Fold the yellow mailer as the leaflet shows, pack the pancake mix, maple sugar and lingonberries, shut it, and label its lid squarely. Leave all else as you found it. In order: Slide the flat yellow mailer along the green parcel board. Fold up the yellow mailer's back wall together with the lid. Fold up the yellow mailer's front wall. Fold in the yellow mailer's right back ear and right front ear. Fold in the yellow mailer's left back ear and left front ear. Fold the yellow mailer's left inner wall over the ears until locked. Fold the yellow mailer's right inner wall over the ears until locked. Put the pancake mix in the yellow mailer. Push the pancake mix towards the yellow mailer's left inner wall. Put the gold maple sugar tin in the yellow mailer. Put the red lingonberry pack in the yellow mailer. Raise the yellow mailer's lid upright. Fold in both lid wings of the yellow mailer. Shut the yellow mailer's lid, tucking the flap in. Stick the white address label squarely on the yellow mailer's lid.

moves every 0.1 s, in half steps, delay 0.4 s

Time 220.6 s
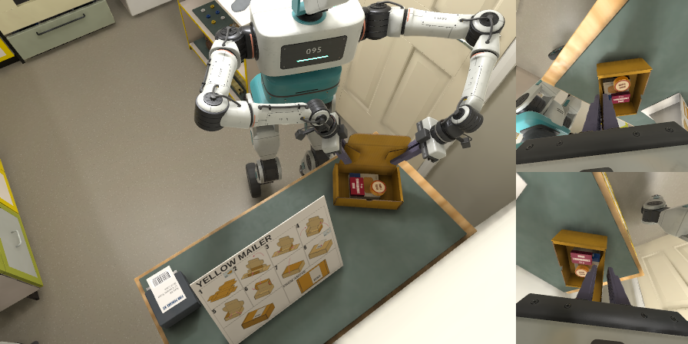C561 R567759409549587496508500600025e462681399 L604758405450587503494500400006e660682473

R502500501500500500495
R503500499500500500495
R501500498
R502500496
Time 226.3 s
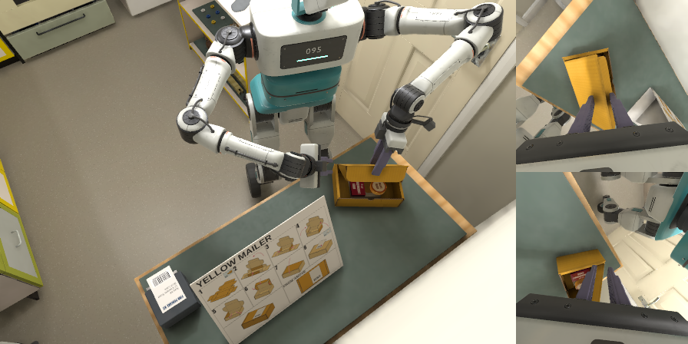C561 R549756400552575542503450587026e445700402 L584749391488597479493478403037e645665455

L500524489524502499500
hold
hold
hold
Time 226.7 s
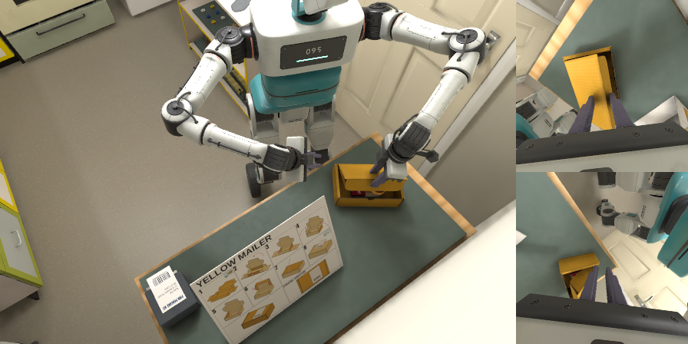C561 R539749400552575541503450587018e437695405 L584755385488599512493511401036e632672439

L499504502500500500500
L500508500504500500500
L500514496517500501500
L499522491526500500500
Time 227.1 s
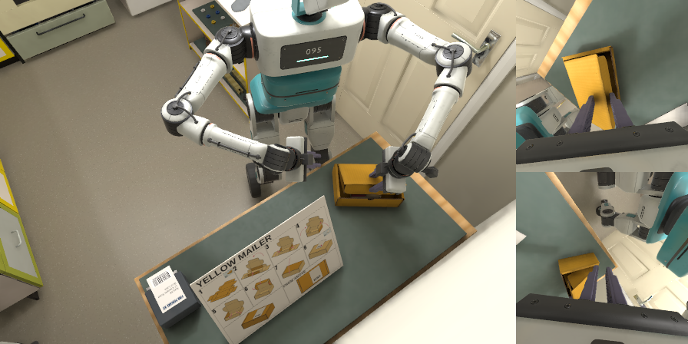C561 R539748400552575542502450587018e437695405 L584758384489597522492522403037e626676434

L499526491527500498500
L502522490516498498514
L506518485497494497500
L510516480479492493525
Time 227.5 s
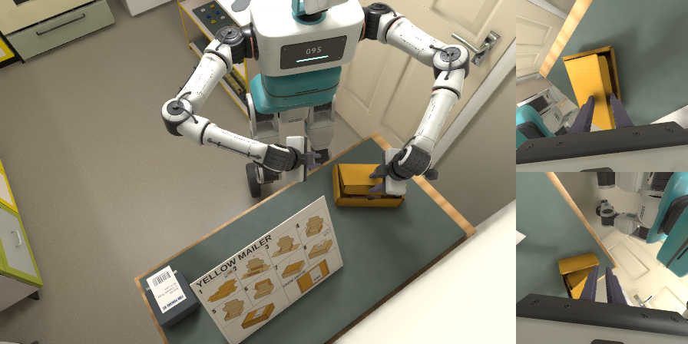C561 R539748401552575542502450587018e437695405 L584759383489595528492527404036e622679431

L508510480469496496500
L504506480463498500517
L501508477462500502500
L498510480467500501505
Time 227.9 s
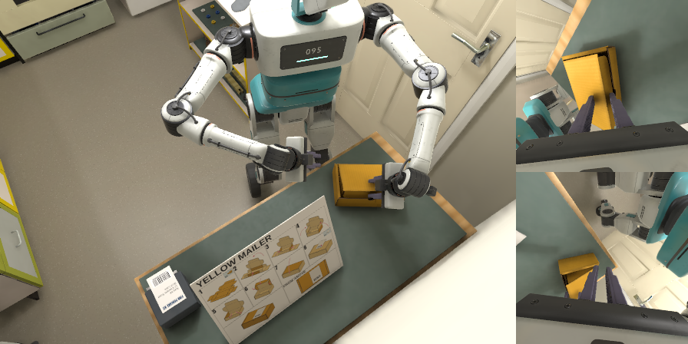C561 R539749400552575542502450587018e437695405 L584764381489592538495538407042e613687426

L498516484476500501500e525484517
L498522490487500501500
L498526495493500501500
L501526498
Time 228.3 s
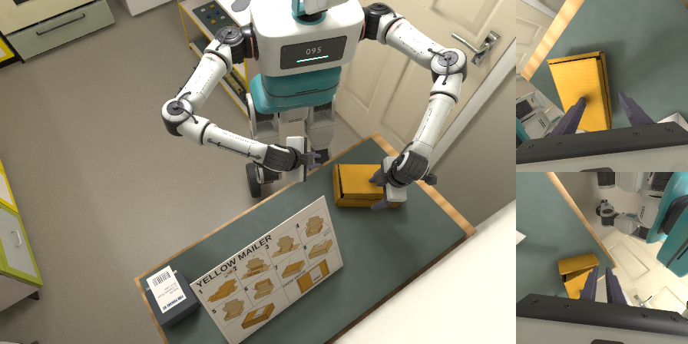C561 R540748400552575542502450587018e437695405 L585766377490599514497513401080e625679432

L501514498497500501500
hold
hold
R454504470501524509503 L501504498
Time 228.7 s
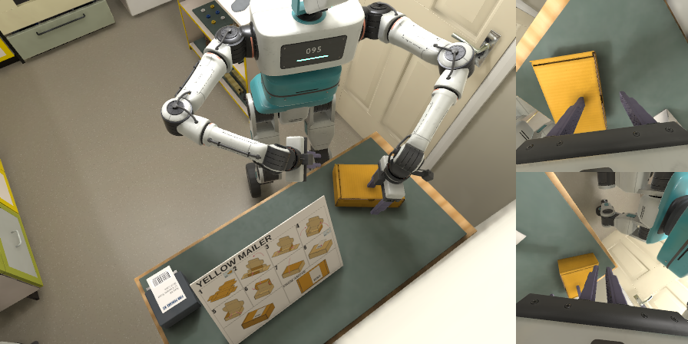C561 R539749400552575542502450587018e437695405 L585770374490599501497501400085e628678435

R406508439502548516500 L501492498
R385508428501558518500 L501482498
R388508432503558519500 L500474500
R390508431502558516500e434482559 L502472501
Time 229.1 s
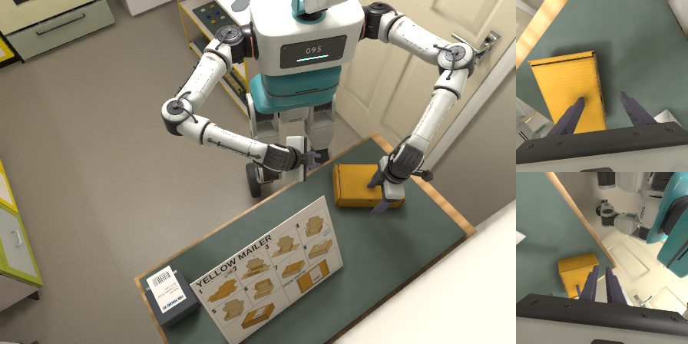C561 R539749401552575542502450587018e437695405 L585770374490599501497501400085e628678435

R388508430502558512504 L501472498
R388508430503558508500 L498474499
R389510432502558505500 L498476499
R390510431500560504500 L500486500
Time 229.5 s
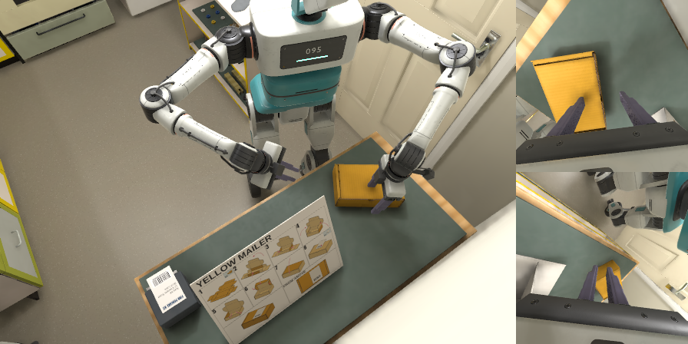C561 R517750387555581521542452577021e419693416 L585766374489599500497500400085e629677436

R390508431501560503503
R390508431501560498500
R388510430499560493500e478502543
R388508430498558490500
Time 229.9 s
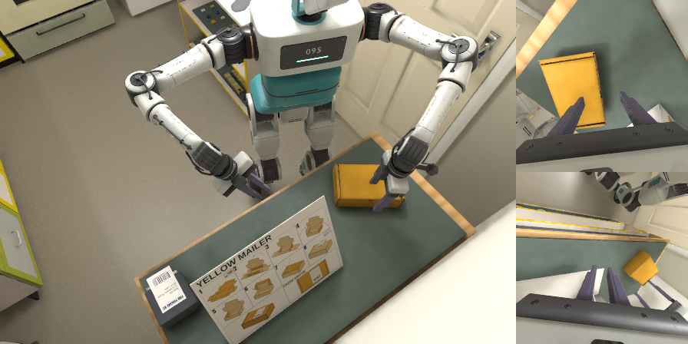C561 R493752371554584498574454549025e407692430 L585761374489599500497500400085e629674437

R390508431498558488504
R389510432497558486500
R390508431496558483500
R388508430495556481500
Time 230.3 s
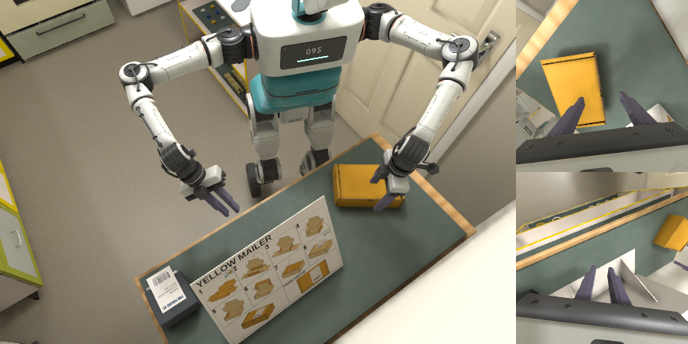C561 R468754356549583475587452511028e401693440 L585760374489599500497500400085e629674437

R390508431492554477503
R390508431491554475500
R393510434492552473500
R409518443492544477500
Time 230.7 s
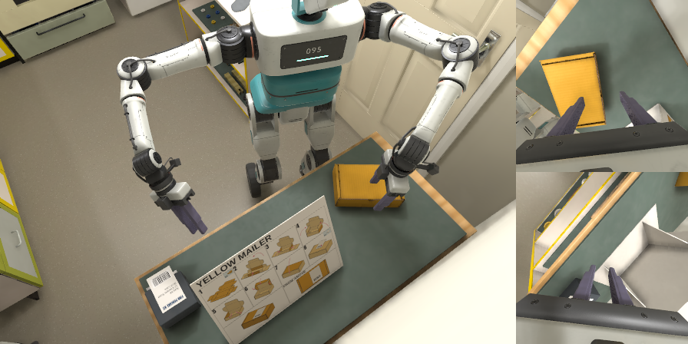C561 R444756341542578453578442474032e399694445 L585760374489599500497500400085e629674437

R431526456494534484500e510508476
R464518477497518492500e507502483
R489506491
hold
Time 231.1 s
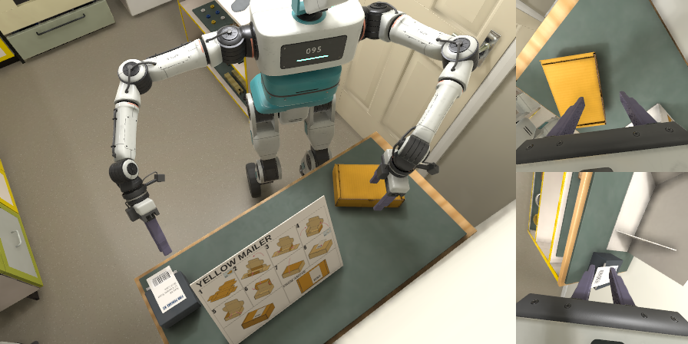C561 R420758326533567434549428451035e399696444 L585760374489599500497500400085e629674437

hold
hold
R500500500500502500500
R507508494
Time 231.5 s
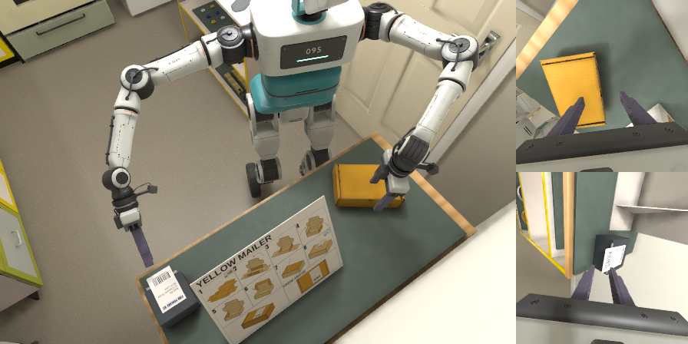C561 R410761320528563428536423447035e401698440 L585760374489599500497500400085e629674437

R520526484
R529532471 L500500500
R531518461
R526498463
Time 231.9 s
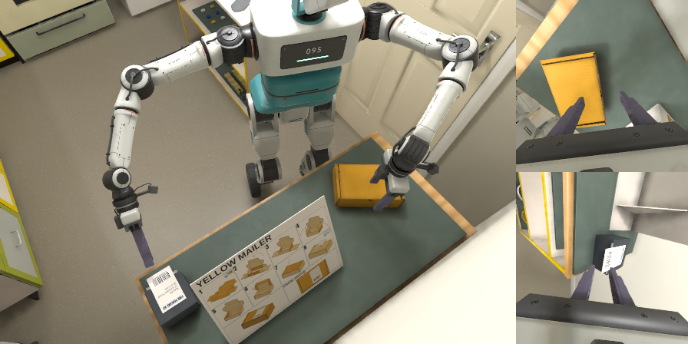C561 R410761320527563427536423446035e401698440 L585760374489599500497500400085e629674437

R519486471
R512484481
hold
hold
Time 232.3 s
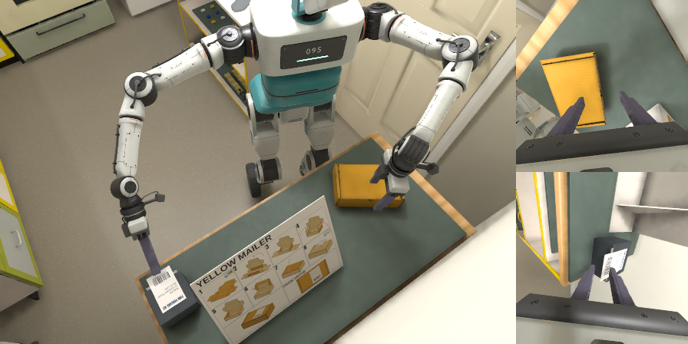C561 R415766314527563427535423446035e405700434 L585760374489599500497500400085e629674437

R503500493498500499479
hold
hold
R505498493
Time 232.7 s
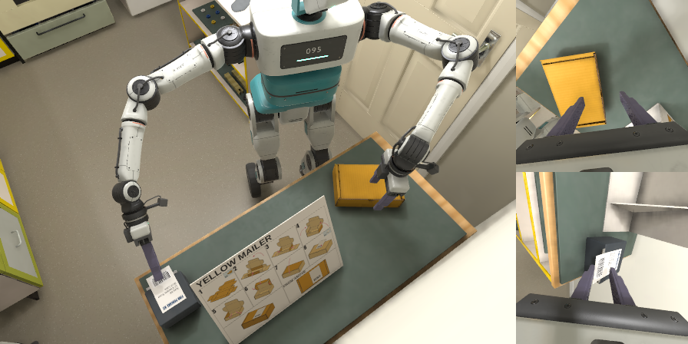C561 R417764311527564428535424446035e407699431 L585760374489599500497500400085e629674437

hold
hold
hold
hold
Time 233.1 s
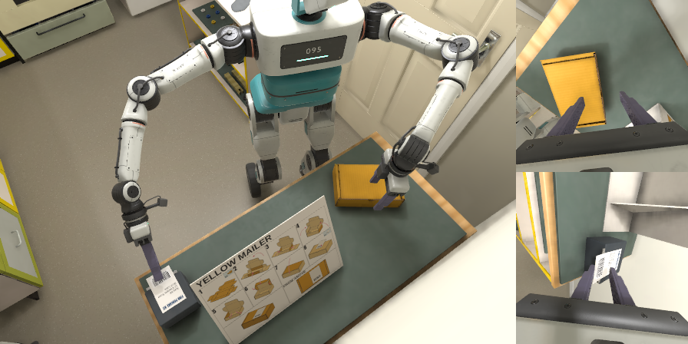C561 R417764311527564428536424445027e407700431 L585760374489599500497500400085e629674437

hold
R500500500500500500486
hold
hold
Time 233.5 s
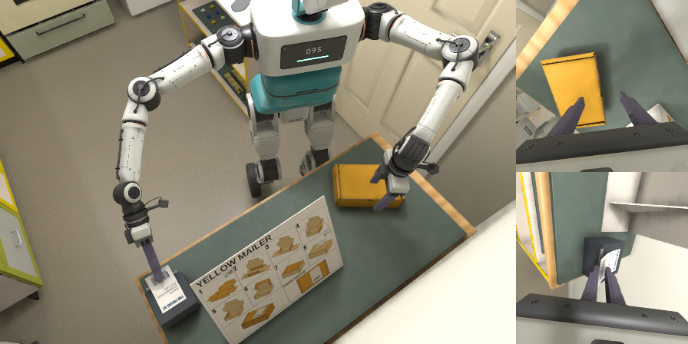C561 R418764310527563427535423446014e407700430 L585760374489599500497500400085e629674437

hold
hold
hold
R500500500
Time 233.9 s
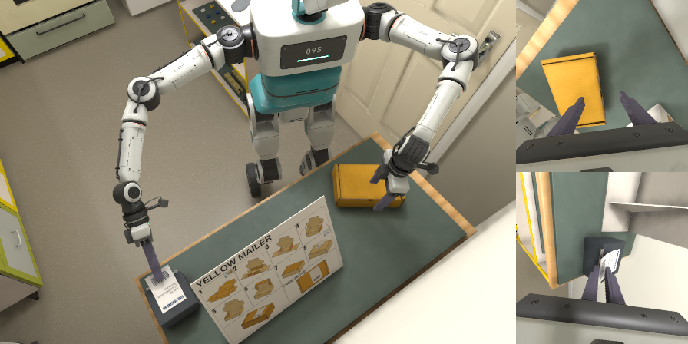C561 R418764310527563427535423446005e407700430 L585760374489599500497500400085e629674437

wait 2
R502482496
R505462493
R506446490
R509450489
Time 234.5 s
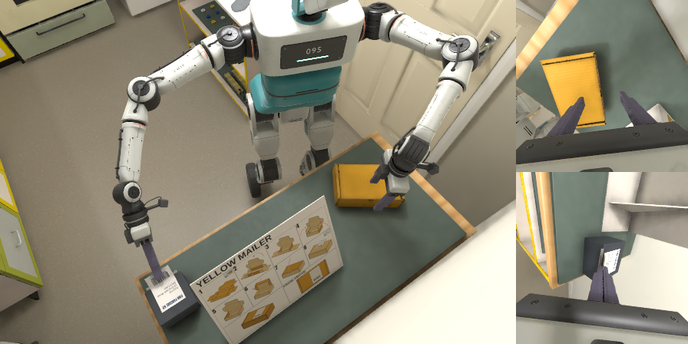C561 R418764310527563427535423446000e407700431 L585760374489599500497500400085e629674437

R507444488e502474496
R509436495499498502500
R517438516501490509500
R531450541501480518500
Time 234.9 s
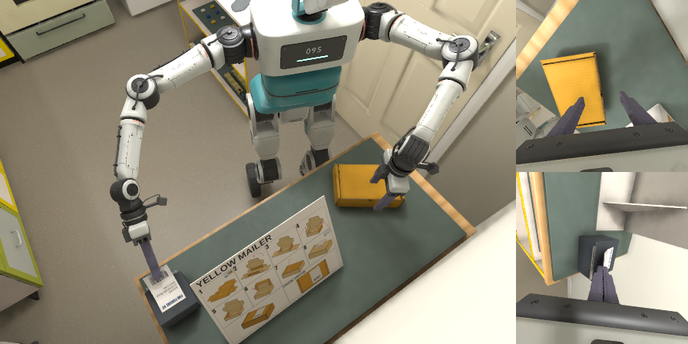C561 R419757309527563427535423446000e407697431 L585760374489599500497500400085e629674437

R551468571501466529500
R569488594501454539500
R582494599499448543500
R591494594500444541500
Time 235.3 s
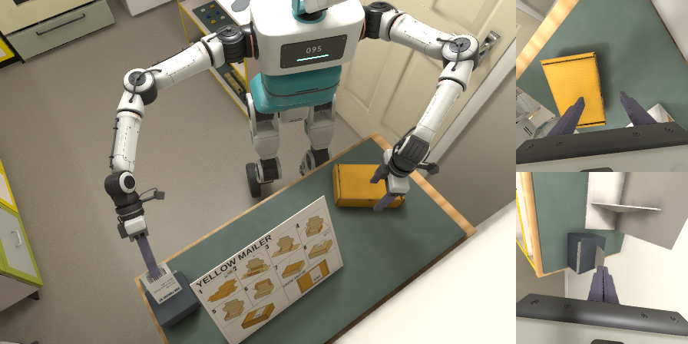C561 R421744309527564428539425447000e406692432 L585760374489599500497500400085e629673437

R598494586501442539500
R606492579500440537500
R609492576499438534500
R610490574500438532500e514480478
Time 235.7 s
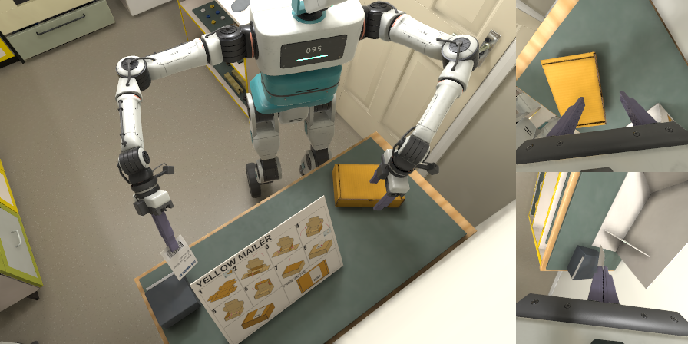C561 R435739327530572437572440465000e400690443 L585760374489599500497500400085e629673437

R610490574498438530500
R610488574497436527500
R610490574499436523500
R608492573500434522500
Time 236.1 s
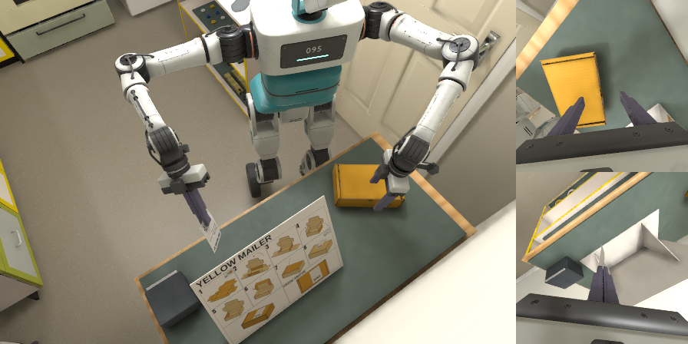C561 R457738345532580450593464503000e399690444 L585760374489599500497500400085e629673437

R609492571498434521500e542466446
R609490567498434521500e553458440
R610490543499434519500e570458430
R613492514500434515500e591464421
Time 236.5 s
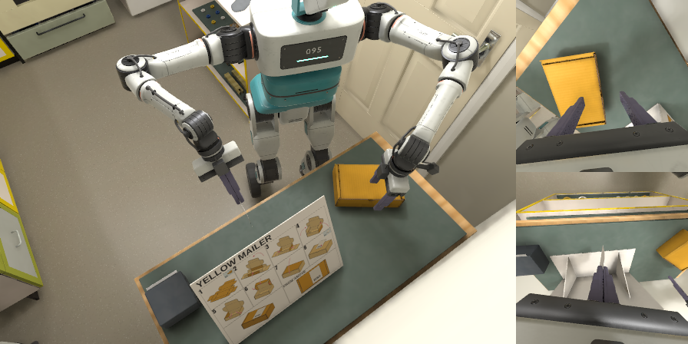C561 R481735361535587464587485547000e404685436 L585760374489599500497500400085e629674437

R614494482502436512500e613476417
R608494465502440510500e618490425
R567498474502462505500e579498455
R524498490500486500500e527498487
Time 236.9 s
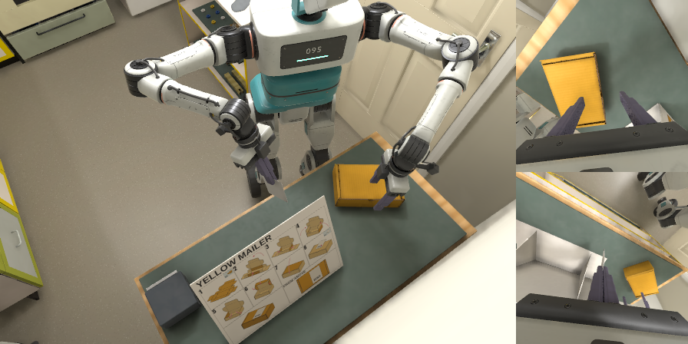C561 R505733374534592480554498584000e416676422 L585760374490599500497500400085e629674437

Re497500501
hold
hold
B500500502
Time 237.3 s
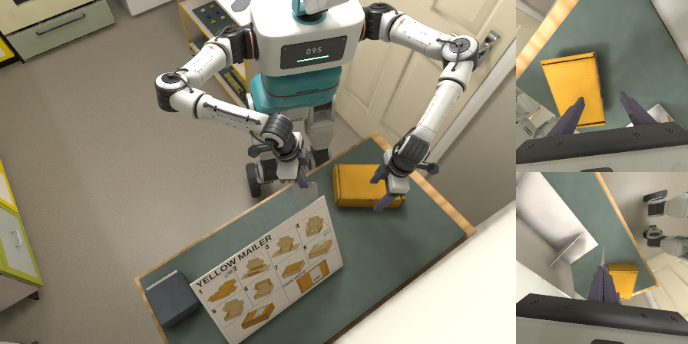C561 R527732369531595496516499599000e439673407 L585760374489599500497500400085e629674437

B500500512
B500500528
R504500502 L504500502 B500500541
B500500543
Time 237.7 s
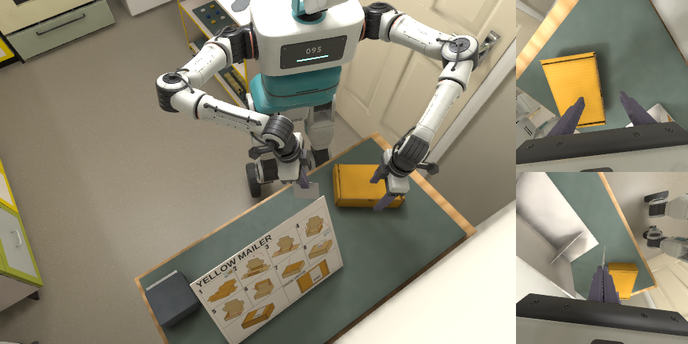C561 R527732369532595496515499599000e439673407 L585760374489599500497500400085e629674437

R502500501 B500500533
B500500516
R495500497 L497500498
R497500498
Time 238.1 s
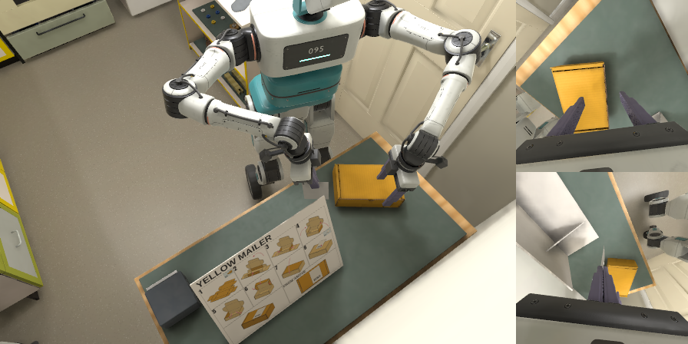C561 R536732370532595498508499600000e446673401 L594760379490599499505500400085e634674445

hold
hold
L500500500
hold
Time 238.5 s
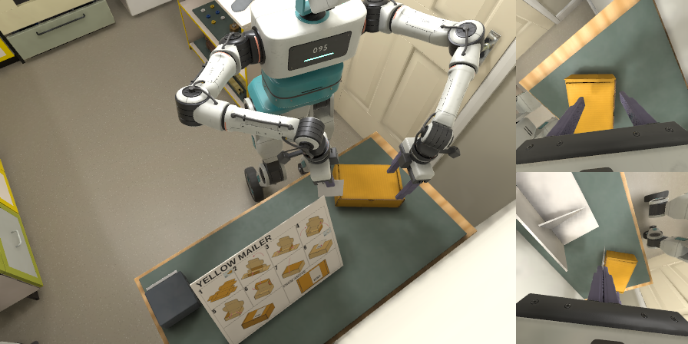C561 R544732370532595500501499600000e452673396 L602760384489599498511500401085e637674452

hold
hold
R544496535505500503500 L531500518
R590492569509500505500 L560502535
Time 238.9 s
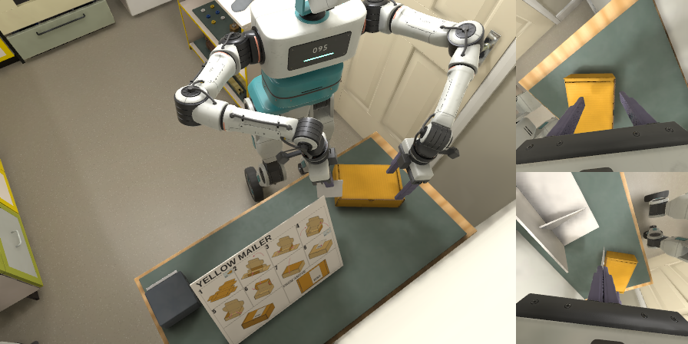C561 R544732370532595500502499600000e452673396 L602760383489599499511500401085e637674451

R609494582504500500500e582480490 L576502544
R606500580501500494500e571482497 L574500543
R596510577503500495500e577490499 L569500540
R595524574510500503500e597502501 L571502541
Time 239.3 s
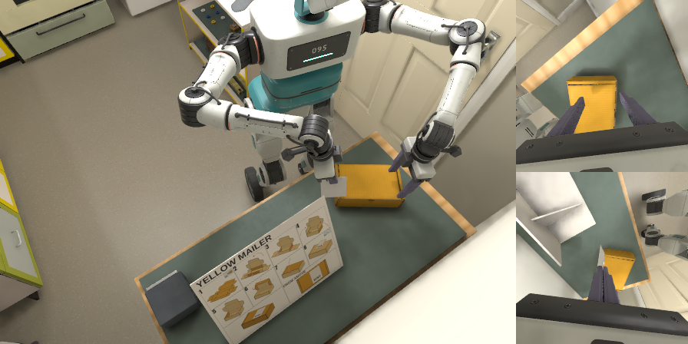C561 R547731373532595502502497600000e455672396 L604760385490599499511500401085e639673453

R592550568520500517500e629520506 L572502542
R579566560528498528500e641538516 L567502539
R544544535518498520500 L541502524
R514514513506500506500
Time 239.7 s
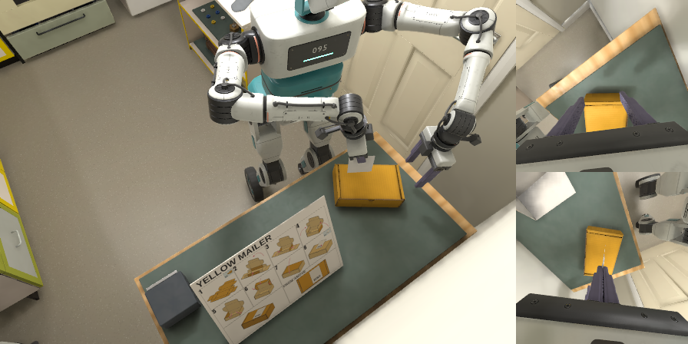C561 R573732393532595506502494600000e474669394 L622760395489599498511499401085e649674464

hold
L498498499
R501504498
R497516501
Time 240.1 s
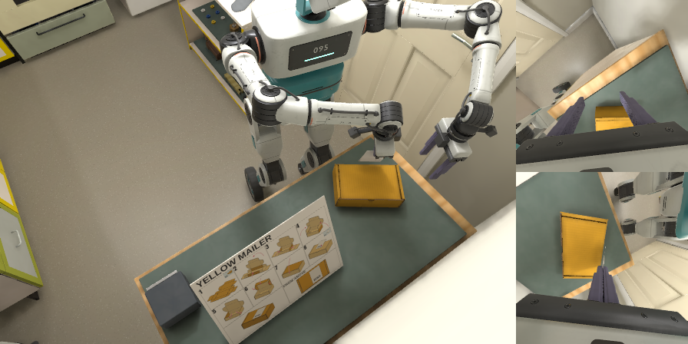C561 R587743403517596520503479598000e499674397 L633761402489599498511500401085e655675474

R491530499
R493524489
R497514477
R499512469
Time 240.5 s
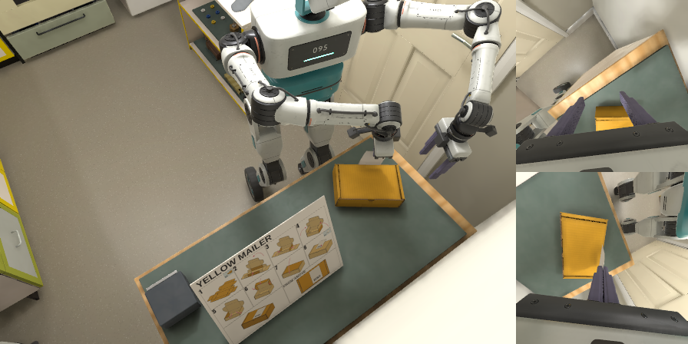C561 R586743403518596520503479598000e499674397 L633761402489599499511500401085e655675474

R500516465
R499522462
R499528462
R499534467
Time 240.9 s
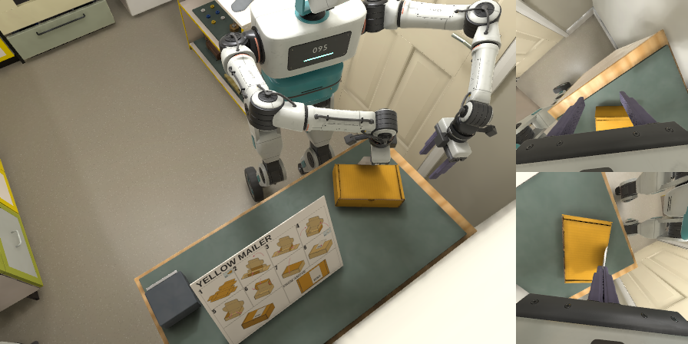C561 R585748400518596520503479598000e498677396 L633761402490599499511500401085e655674474

R500538472
R501542478e509520501
R501542482e509520501
R499538486e507518500
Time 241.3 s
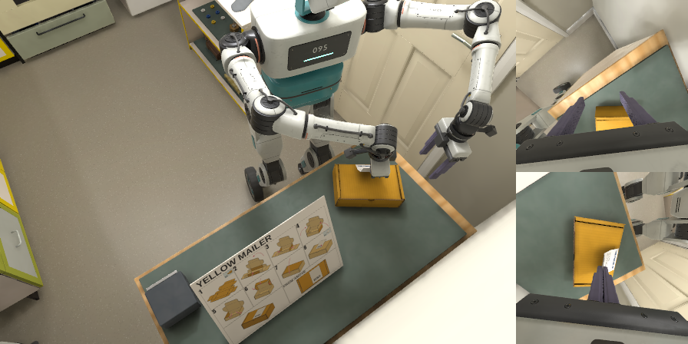C561 R585753392518596520503479598000e499682395 L633761402490599499511500401085e655674474

R498534487
R499528486500500500500
R499522481
R499526481
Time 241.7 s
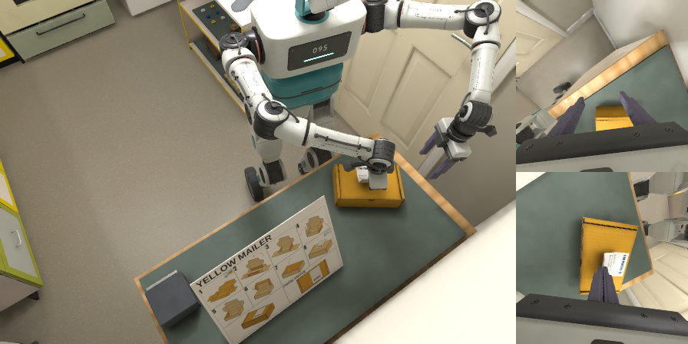C561 R585762387518596520503479598000e501687395 L633761402490599499511500401085e655675474

R498534480
R497534482
R497534482
hold
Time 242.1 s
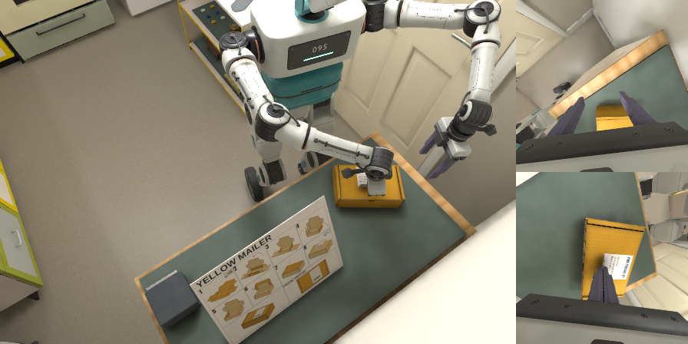C561 R585766385519596522502478597000e502690395 L633760402490599498511499401085e655674474

hold
R496532475475502506512
R496532467459502506528
R494530462453502505500
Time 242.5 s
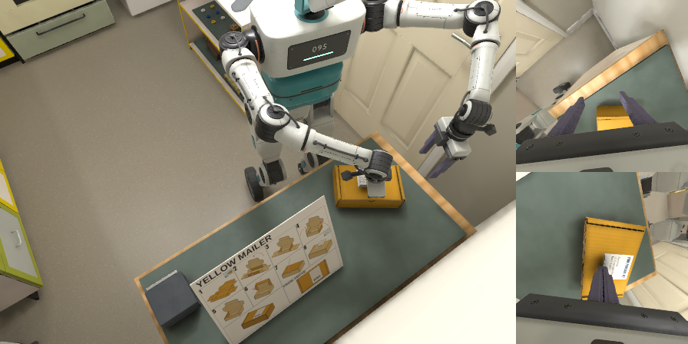C561 R585766385520595523502476597000e503692395 L633760402490599498511499401085e655675474

R492526463451502504540e501452505
R496510475459500504527e508454510
R496504486467500504519
R498494492486500504500
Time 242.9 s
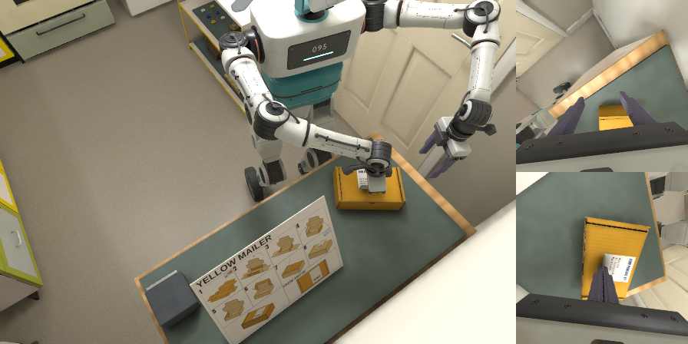C561 R585768383519598507502493600007e502689395 L633760402490599498511499401085e655675474

R498486511506498501511
R500486535518500501500
R502494557523500500509
R504504565524500498500
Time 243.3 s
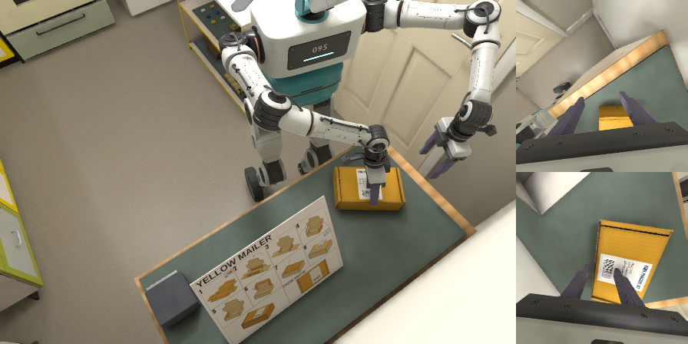C561 R585767377517597481503519598057e502680396 L633760402490599498511500401085e655674474

R502510557522500499500e498514496
R500522535513500501500e503514499
R500530512e504514500
R500522500
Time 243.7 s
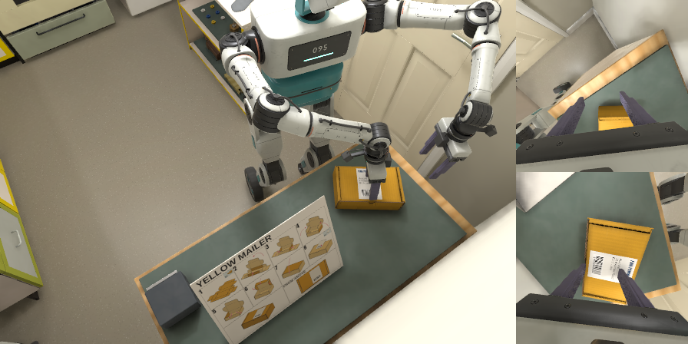C561 R585766386517598495503505600078e501681396 L633761402490599499511500401085e655675474

R501512498
R501494498500500500500
R501476498
R501474498
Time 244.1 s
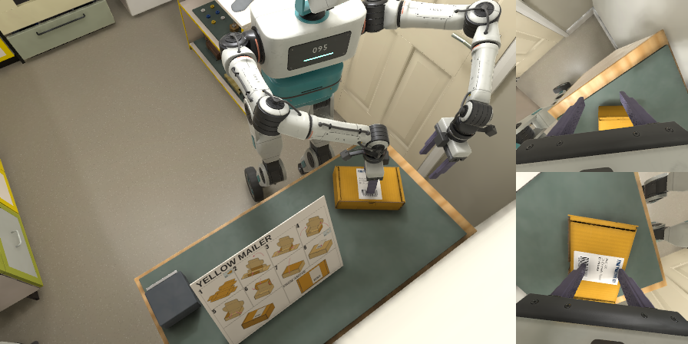C561 R585769392517599503503497600078e501683395 L633760402490599499511500401085e655675474

hold
R500498500
hold
R500492500
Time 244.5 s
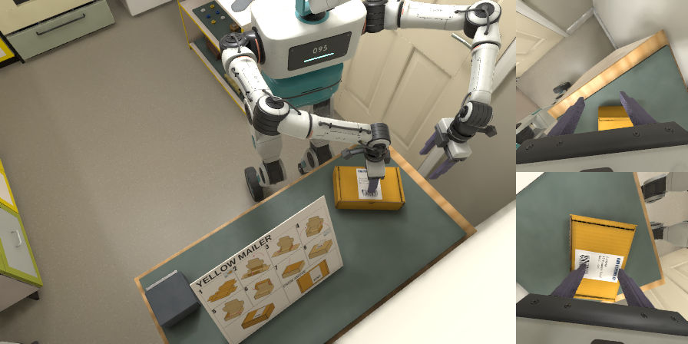C561 R585766392517598503503496600078e501682395 L633761402490599499511500401085e655675474

R497460501
R490428506e485460503
R470424520e467448501
R451436536e447448499
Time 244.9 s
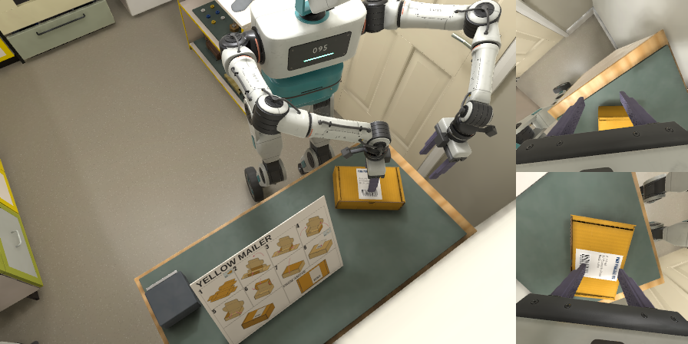C561 R585765392517599503503497600078e501682395 L633761402490599499511500401085e655675474

R438444543
R439450541
R462470526
hold
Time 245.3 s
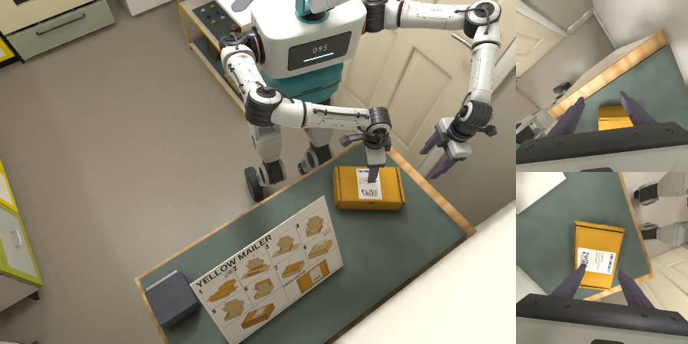C561 R581751395517598503503497600078e496674396 L633761402489599499511500401085e655675474

hold
hold
hold
hold
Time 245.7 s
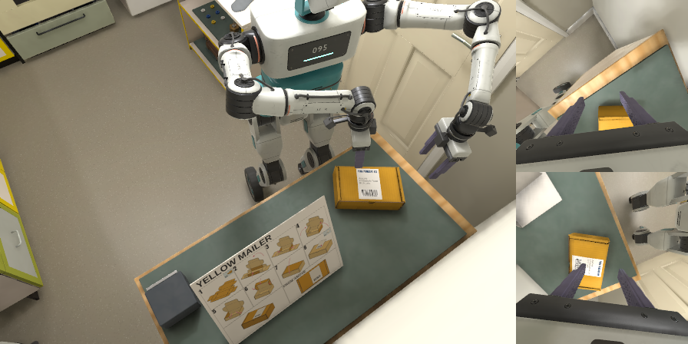C561 R570742402518598502503497600078e484666396 L633761402490599499511500401085e655675474

hold
R500500500
hold
hold
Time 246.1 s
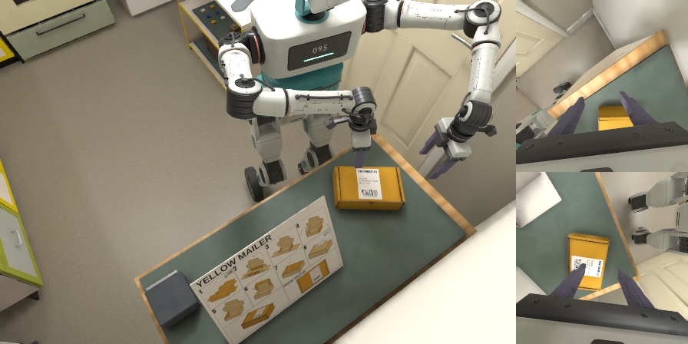C561 R571743402517598503503497600078e485666396 L633761402490599499511500401085e655675474

hold
hold
hold
hold
